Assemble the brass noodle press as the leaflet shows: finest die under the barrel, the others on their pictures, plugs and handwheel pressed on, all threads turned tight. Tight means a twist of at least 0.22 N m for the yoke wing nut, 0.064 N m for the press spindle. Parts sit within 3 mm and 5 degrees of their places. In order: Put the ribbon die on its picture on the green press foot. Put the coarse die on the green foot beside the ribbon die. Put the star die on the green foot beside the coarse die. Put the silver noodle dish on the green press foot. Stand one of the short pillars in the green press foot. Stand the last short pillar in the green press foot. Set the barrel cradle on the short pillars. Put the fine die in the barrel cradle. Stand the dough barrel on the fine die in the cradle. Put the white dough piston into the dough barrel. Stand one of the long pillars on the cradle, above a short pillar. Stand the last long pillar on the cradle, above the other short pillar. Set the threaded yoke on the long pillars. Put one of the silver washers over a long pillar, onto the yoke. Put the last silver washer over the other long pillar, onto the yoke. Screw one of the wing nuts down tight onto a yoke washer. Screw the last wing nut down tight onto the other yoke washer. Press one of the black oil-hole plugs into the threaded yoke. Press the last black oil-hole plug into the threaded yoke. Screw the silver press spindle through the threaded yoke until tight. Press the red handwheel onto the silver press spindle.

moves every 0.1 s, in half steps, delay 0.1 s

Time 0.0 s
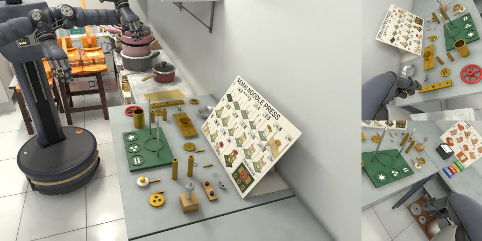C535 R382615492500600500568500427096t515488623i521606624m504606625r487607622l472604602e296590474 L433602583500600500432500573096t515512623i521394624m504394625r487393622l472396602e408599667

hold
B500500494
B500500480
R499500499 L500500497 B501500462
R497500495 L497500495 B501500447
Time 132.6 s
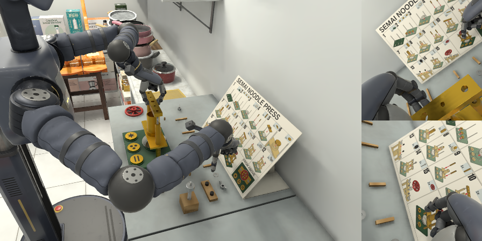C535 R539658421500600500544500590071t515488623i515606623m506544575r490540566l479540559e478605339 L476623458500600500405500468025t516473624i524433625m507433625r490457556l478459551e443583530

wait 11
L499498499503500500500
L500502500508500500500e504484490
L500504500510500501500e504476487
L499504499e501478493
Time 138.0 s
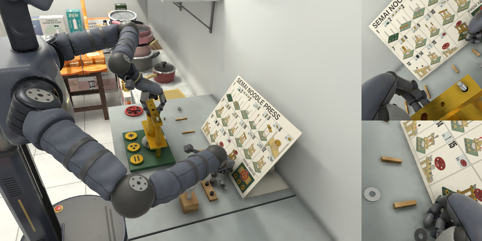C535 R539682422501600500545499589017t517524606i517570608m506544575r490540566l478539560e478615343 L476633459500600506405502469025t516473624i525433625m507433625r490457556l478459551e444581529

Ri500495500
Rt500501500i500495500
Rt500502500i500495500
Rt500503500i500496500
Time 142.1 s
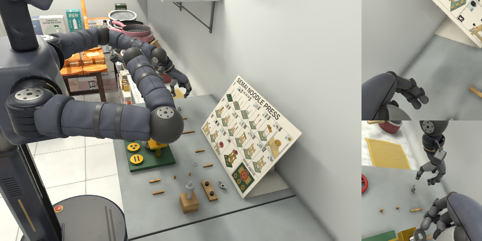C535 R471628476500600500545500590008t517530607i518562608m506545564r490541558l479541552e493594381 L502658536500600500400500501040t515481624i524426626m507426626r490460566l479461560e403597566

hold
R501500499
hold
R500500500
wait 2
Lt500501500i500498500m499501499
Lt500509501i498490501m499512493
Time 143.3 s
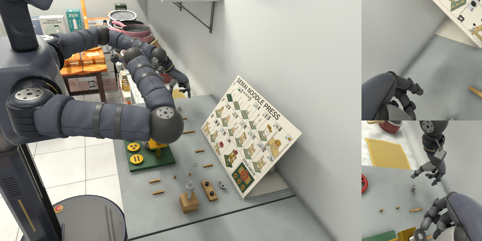C535 R471628476500600500544500590008t517530607i518562608m506545564r490541558l479541552e493594381 L502658536500600500400500501061t515504625i519401626m506454592r490460566l479461560e403597566

Lt500505499
Lm500500497
hold
R500502500500500497500
R497506500501500496500
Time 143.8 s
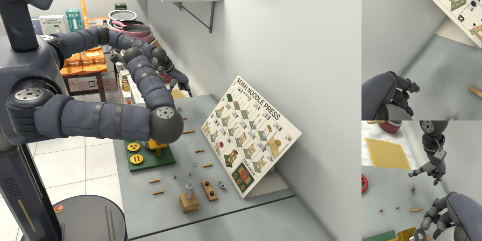C535 R471628476500600500544500590008t517530607i518562608m506545564r490541558l479541552e493594381 L502658536500600500400500501071t515513623i516396624m506456575r490460566l479461560e403597566

R497508500503500494500
R499508499
R500508500
R500508500
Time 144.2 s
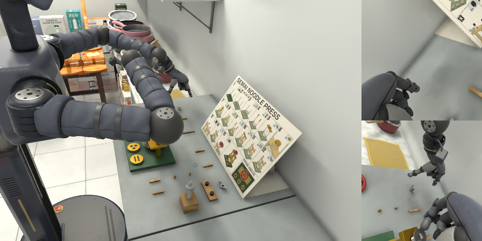C535 R471630476503600501544497590008t517530607i518562608m506545564r490541558l479541552e493595381 L501658536500600500400500501071t515513623i516396624m506456574r490460566l479461560e403597566

R500506500
hold
hold
R500502500 L500504500t500496501i499501500
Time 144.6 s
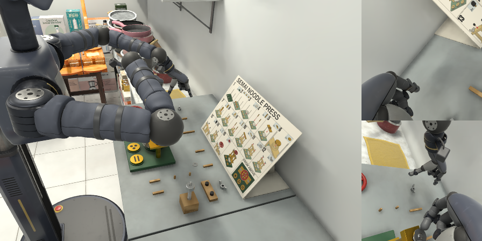C535 R471631476503600501544497590008t517530607i518562608m506545564r490541558l479541552e493596381 L502658536500600500400500501071t515513623i516396624m506456574r490460566l479461560e403597566

R500506500 L501524499t500488502i499509501
R499512499 L501546499t500485502i499512501
R499514499 L500554500t500488501i500508500
R500514500 L500546500t500494500i500504498
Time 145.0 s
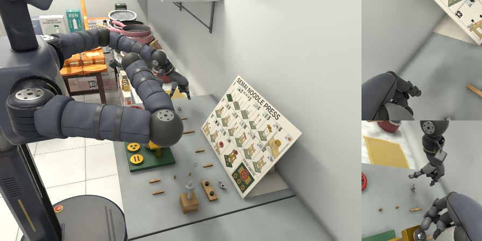C535 R471632476503600501544497590008t517530607i518562608m506545564r490541558l479541552e493596380 L502663536500600500400500501057t515503624i515406627m506456574r490460566l479461560e404599565

L499526499i500507499
L499508499t500498498i500510500
Lt500492499i500512500
L500500500t500490500i500511500
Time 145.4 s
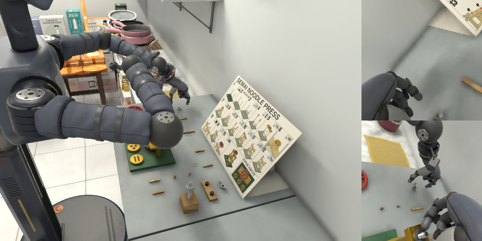C535 R471634476503600501544497590008t517530607i518562608m506545564r490541558l479541552e493598380 L502670535500600500400500501045t515496625i515416626m506456574r490460566l479461560e404602565

Lt500489500i500512500
Lt500490500i500505500
Rt500502499r500501499 Lt500491500i500505500
Rt500501500i500498499 Lt500501500i500503500
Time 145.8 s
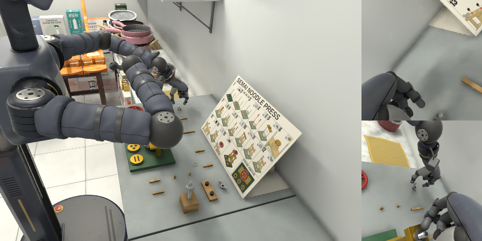C535 R471634476503600501544497590008t517530607i518562608m506545564r490541558l479541552e493598380 L502670536500600500400500501025t515483624i515429626m506457574r490460566l479461560e404602565

Rt500499500i500501500r500499500 Lt500494499i501513498m500500499r500500499l500500499
Rt500498500i500502500r500499500 Lt500496500i500502500m501500500r500501500
Rt500496500i500504500 Lm500500501r500500501
Rt499493500i499508500m500499504r500500502l500499502 Lt500498500m500500501r500500501
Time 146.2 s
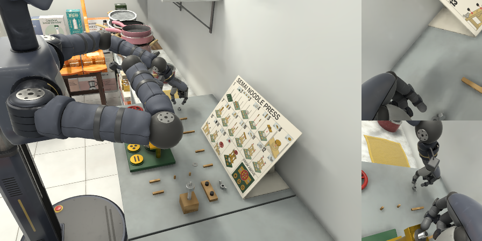C535 R471634476503600501544497590009t517529607i518563608m506545564r490541558l479541552e493598380 L502670535500600500400500501015t515477624i516437625m506457574r490460565l479461559e404602565

Rm500499507l500499504 Ll500500501
Rt500497499m500499507r500499505l500499503
Ri499501499m500500505r500499504 Li500499500
Rm500500503r500500504l500500502
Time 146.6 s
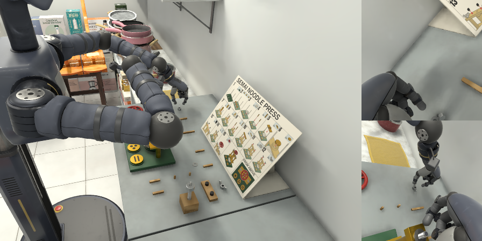C535 R471634476503600501544497590019t517523607i517570608m506543570r490541561l478540555e493598380 L502670535500600500400500501015t515475624i515433626m506457575r490460566l479461560e404602565

R499496499m500500502r500500502
R501476499r500500502
R505452494m500500501r500500502l501500502
R534466471499498501500
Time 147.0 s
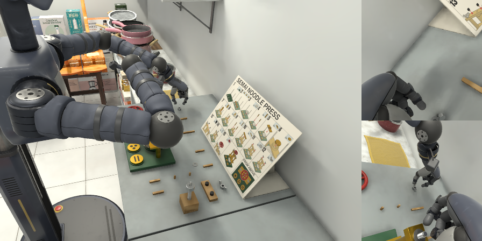C535 R471633476503600501544498590019t517523606i517570607m506543573r490540564l478540557e493596380 L502670535500600500400500501016t515475624i515432626m506457575r490460566l479461560e404602565

R569500441499496501500
R593528420500494503500
R603540412500494503500e469520388
R603544412499494501500e463518397
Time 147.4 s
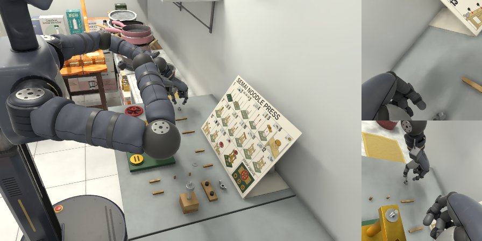C535 R484630466502600501542498591019t517523606i517570607m506543574r490540566l479540559e491597365 L502670536500600500400500501016t515475624i515432626m506457575r490460566l479461560e404602565

R600544415500494500500e461516411
R599544417500494500500e464514427
R599548417499494501500e469512445
R585568429499494501500e475518462
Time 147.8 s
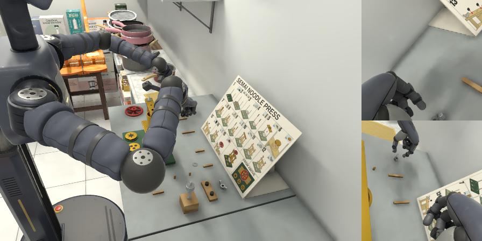C535 R506640447501600501538499593019t517523606i517570607m506543574r490540566l479540559e483600346 L501670536500600500400500501016t515475624i515432626m506457575r490460566l479461560e404602565

R565594446500494500500
R537612468500494500500
R514616488499496499500
R500598500499498499500
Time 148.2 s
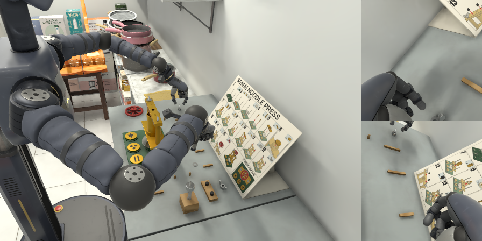C535 R520658435499600501534500594019t517523606i517570607m506543574r490540566l479540559e479606340 L502670535500600500400500501016t515475624i515432626m506457575r490460566l479461560e404602565

R499572501
R497538500
R499514499
hold
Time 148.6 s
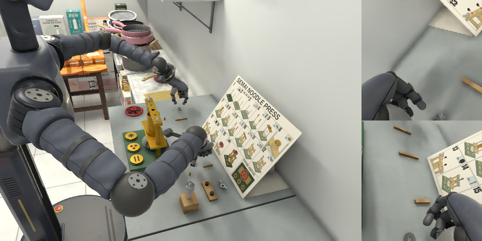C535 R520674435500600500533500594019t517523606i517570607m506543574r490540566l479540559e478613342 L502670535500600500400500501016t515475624i515432626m506457575r490460566l479461560e404602565

hold
R499514501
R499530501
R499538501500498500500
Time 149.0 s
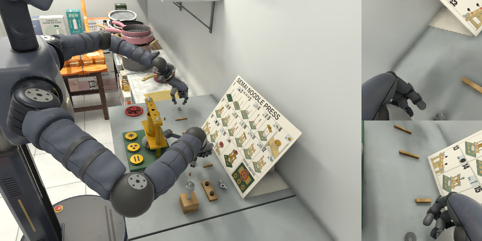C535 R520675435500600500533500594019t517523606i517570607m506543574r490540566l479540559e478613342 L502670535500600500400500501016t515475624i515432626m506457575r490460566l479461560e404602565

R501532501
R500518500
hold
hold
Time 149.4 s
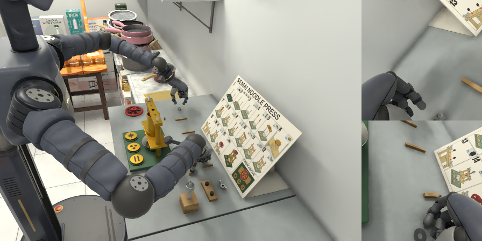C535 R520682435500600500532500595019t517523606i517570607m506543574r490540566l479540559e478616343 L502670535500600500400500501016t515475624i515432626m506457575r490460566l479461560e404602565

R500500500
hold
R500502500
hold
R500504500
hold
R499504499
Ri500501501
Rt500501501
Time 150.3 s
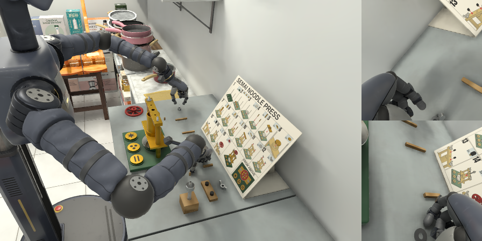C535 R520683435500600500532500595019t517523606i517570607m506543574r490540566l479540559e477616343 L502670535500600500400500501016t515475624i515432626m506457575r490460566l479461560e404602565

Ri500501502
Rt500504500i500497501
Rt500505500i500496501
Ri500495500
Ri500495500
Ri500496501
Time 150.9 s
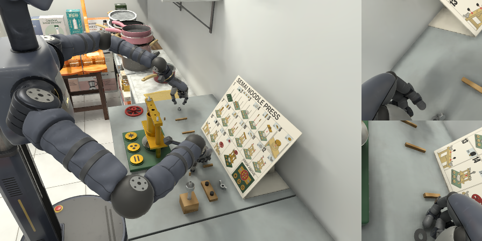C535 R520682435500600500532500595012t517527606i517567607m506543574r490540566l479540559e477616343 L502670536500600500400500501016t515475624i515432626m506457575r490460566l479461560e404602565

Rt500502500i500496501
Rt500503500i500496501
Rt500504500i500495500
Rt500502500i500498500
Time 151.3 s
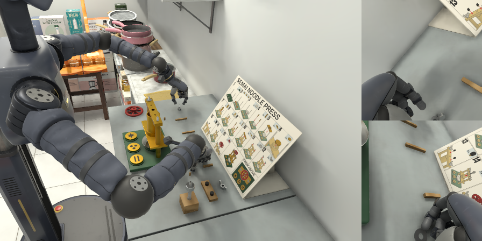C535 R520682435500600500532500595007t517530607i518561608m506543574r490540566l479540559e477616343 L502670536500600500400500501016t515475624i515432626m506457575r490460566l479461560e404602565

R500504497t501501499m500500499r500500499
Rt501503498i501496498m500500497r500500497l500500498
hold
Rt500504498i501495498m500500497r500500497l500500497
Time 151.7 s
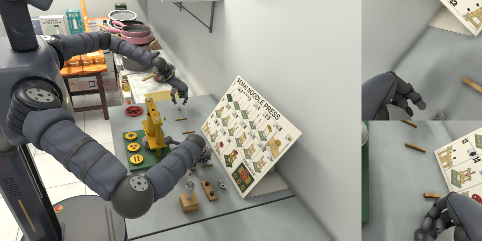C535 R520682435500600500532500595007t518530607i518561608m506543573r490540565l479540558e477616343 L502670535500600500400500501016t515475624i515432626m506457575r490460566l479461560e404602565

Rm500500497r500500497
Rm500500497r500500497l501501498
R499502499m500500497r500500497l501501498
R499494499
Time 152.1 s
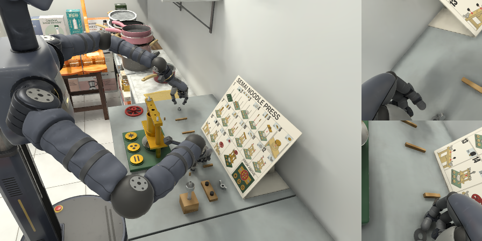C535 R520682435500600500532500595007t518531607i518562608m506543568r490540561l479540555e477616343 L502670535500600500400500501016t515475624i515432626m506457575r490460566l479461560e404602565

R500484500m500500497r500501498l500500498
R501472501
R500462500500498500500
R500438500500494500500m500501499r500501499l500501499
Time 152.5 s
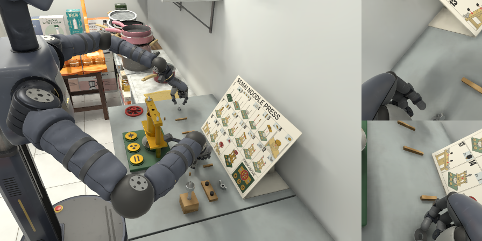C535 R520678435500600500532500595007t518531607i518562608m506544565r490541559l479540553e478615343 L502670535500600500400500501016t515475624i515432626m506457575r490460566l479461560e404602565

R500412500500490500500
R493388502500488500500
R482376502500484500500e507452493
R456378507500480500500e504454490
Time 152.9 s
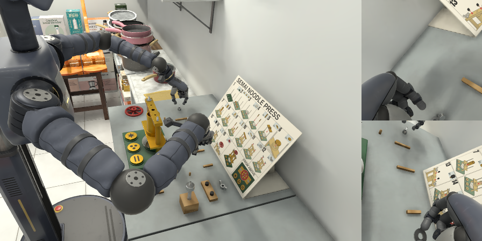C535 R519658435500600500525500597007t518531607i518562608m506544564r490542558l478541552e478609341 L502670535500600500400500501016t515475624i515432626m506457575r490460566l479461560e404602565

R430390512499478501500e502460491
R406410515499476501500e501466493
R393426517500476503500
R390436517500478503500
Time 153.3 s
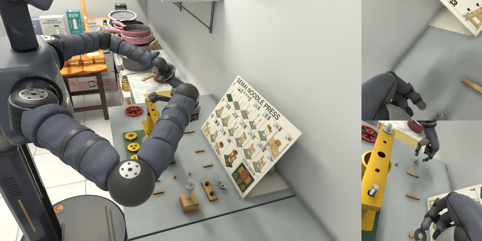C535 R503636438501600500508500600007t518531607i518562608m506544564r490542558l478541552e479600339 L502670535500600500400500501016t515475624i515432626m506457575r490460566l479461560e404602565

R399444517499480501500
R427472512499484501500
R458498508501490501500
R482506502
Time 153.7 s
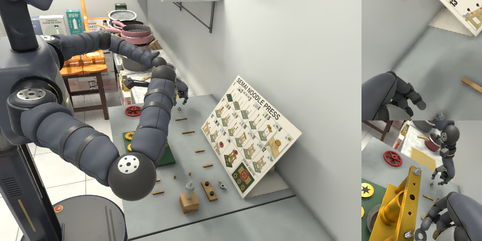C535 R484627441501600500495500600007t518531607i518562608m506544564r490542558l478541552e480596340 L502670536500600500400500501016t515475624i515432626m506457575r490460566l479461560e404602565

hold
hold
R500500500499500501500
hold
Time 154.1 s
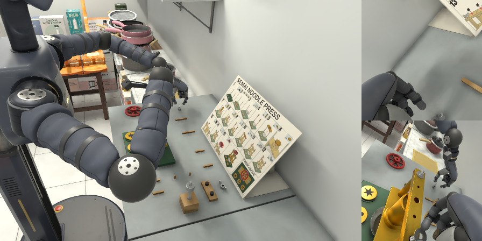C535 R483628441500600500494500600007t518531607i518562608m506544564r490542558l478541552e479597340 L502670535500600500400500501016t515475624i515432626m506457575r490460566l479461560e404602565

hold
R500502500
R499504501501500499500
R499508501
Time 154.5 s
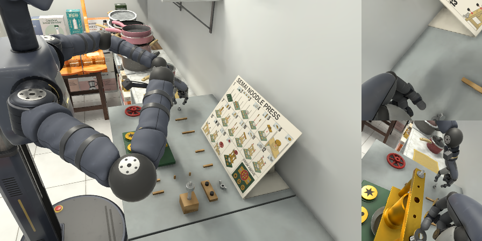C535 R483628441500600500494500600007t518531607i518562608m506544564r490542558l478541552e480597340 L502670535500600500400500501016t515475624i515432626m506457575r490460566l479461560e404602565

R500510500501500499500
R500510500
R500508500
R500508500
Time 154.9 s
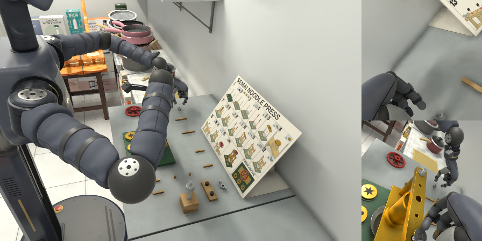C535 R483630441501600501494499600007t518531607i518562608m506544564r490542558l478541552e479598339 L502670535500600500400500501016t515475624i515432626m506457575r490460566l479461560e404602565

hold
hold
hold
R499506499 L500518500
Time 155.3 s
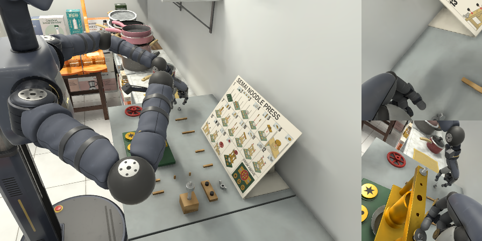C535 R483631441501600501494499600007t518531607i518562608m506544564r490542558l478541552e479598339 L502670535500600500400500501016t515475624i515432626m506457575r490460566l479461560e404602565

R499512499 L500536500499498501500
R500514500 L499542501
R500512500 L499534501
L500520500
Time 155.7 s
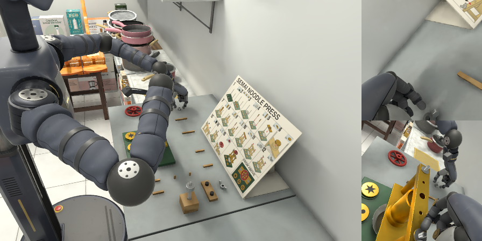C535 R483634441501600501494499600007t518531607i518562608m506544564r490542558l478541552e479599339 L501677536499600499400499500016t515475624i515432626m506457575r490460566l479461560e405605564

Le504496498
hold
hold
Rt500502498i501496498 Lt500497500i500504500
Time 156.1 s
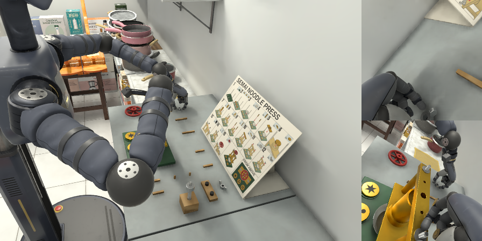C535 R483634441501600501494499600007t518531607i518562608m506544564r490542558l478541552e479599339 L502678536500600499400500500015t515475624i515432625m506457575r490460566l479461560e406605564

Rt500501500i500499500 Lt500496500i500505500
Rt500499500i500501500 Lt500496500i500506500
Rt500497500i500502500 Lt500496500i501507499
Rt500496500i500504500 Lt500496500i501507499
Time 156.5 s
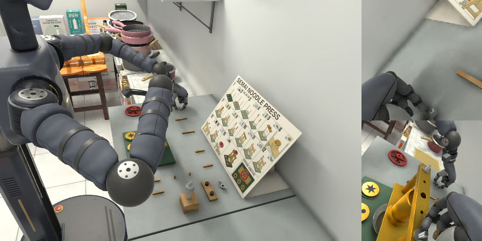C535 R483634441501600501494499600008t518530607i518562608m506544564r490542558l478541552e479599339 L502678536500600499400500500009t515471624i515436626m506457575r490460566l479461560e406605564

Rt500496500i499506500m500499504r500500502l500499502 L497504500501500501500i501506500
Rm500500506 Lt500499499i500502499
Rm500500506r500499506l501497503 Lt500494498i501507497m500500498r500500498l500500498
Rm500500505l501498503 Lt501488496i502512495m500500497r500500497l501500497
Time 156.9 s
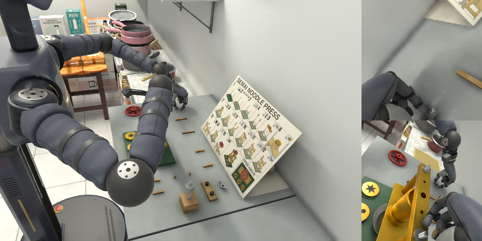C535 R483634441501600501494499600015t518526607i517568608m506544569r490542560l478540554e479599339 L502678536500600500400500500007t515470624i516439626m506457575r490460566l479461560e406605564

Rm500499504r500499505l501499503 Lt501487496i502513496m500500497r500500497
R500496500l500500502 L499498499m500500497r500500497l501499497
R501472501m500500501l500500502 L494478492500498500500m500500497r500500497
R510454495500506500500 L485454481500494500500t501490498i501510497m500500497r500500497l500500498
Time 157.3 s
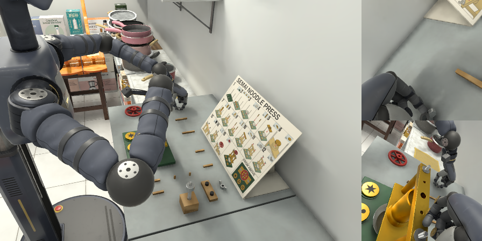C535 R483633441501600501494499600015t518526607i517568608m506543574r491540565l479539557e479599339 L501677535500600500400500500005t515468623i516441625m506456571r490460562l479460556e406605564

R544478475499524499500l500500502 L470430459500488500500t500494499i500505498m500500497r500500497l500500498
R580518453500544500500 L451416437500480500500t501495499m500500497l500500498
R602546441501554501500 L442410424500476500500m500500497r500499498l500499498
R607556438500556500500e470502462 L442406421500476500500t501493498i501506498m500500497r500499498e504462501
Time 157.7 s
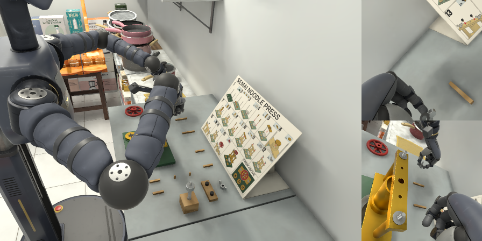C535 R495631435501600501516499599015t518526607i517568608m506543574r491540566l479539559e476597335 L493662525500600500401500489006t515469624i516440625m507456567r490460559l479460553e402601566

R609560439500558500500 L440406420499476501500t500491498i501508498l500499498
R607560440500558500500 L439406421500474503500t500490497i501509497m500499498r499499498
R606562439499558499500 L438406420500474503500t501489497i502511497m500499498l500499499
R606560439499558499500 L439406418500476503500t501488496i502513496r500499499
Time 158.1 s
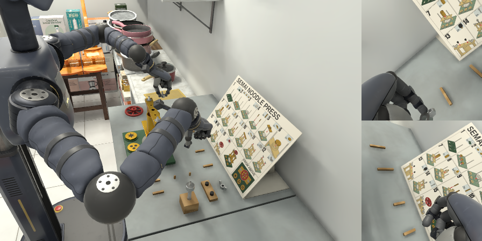C535 R518644422500600501556500583015t518526607i517568608m506543574r491540566l479539560e471599329 L481642509501600500404501470005t515468624i516440625m507455564r490459557l478459551e405594566

R603558442500554500500 L440408417500476503500r500498499e566440460
R595554448500550500500 L446412414500474503500t501487496i502513495e578432446
R574542459499540499500 L468434404500474503500e589416422
R549530472499528499500 L495462398500478503500e587404403
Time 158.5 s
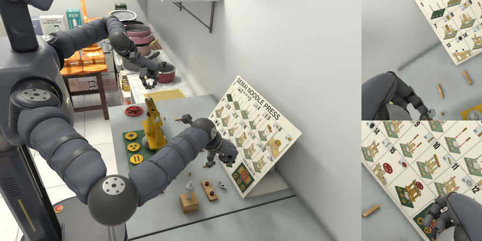C535 R539656410499600500583501556015t518526607i517568608m506543574r491540566l479539560e471603330 L469623491501600499412500453005t515468624i516441625m507455563r490457556l478458551e418582558

R526516486500514497500 L509494422501484501500e561424417
L509514454500490500500e533456446
R499500501499500499500 L503514481e513482477
Lt501489497i502510497e504492493
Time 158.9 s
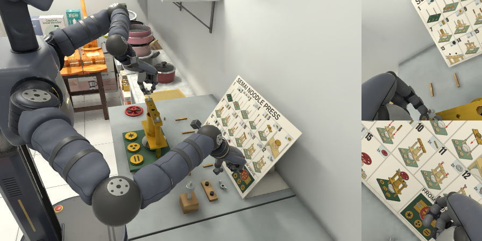C535 R544659407500600501588500548015t518526607i517568608m506543574r491540566l479539560e473604332 L470623476500600500417500444005t515468624i516441625m507455563r490457556l478458551e431567542

Lt501490497i502509497
R500500500 Lt500494499i500505499
Lm500500501r500500501
Rt500498504i499503506 Lr500501501l500501501
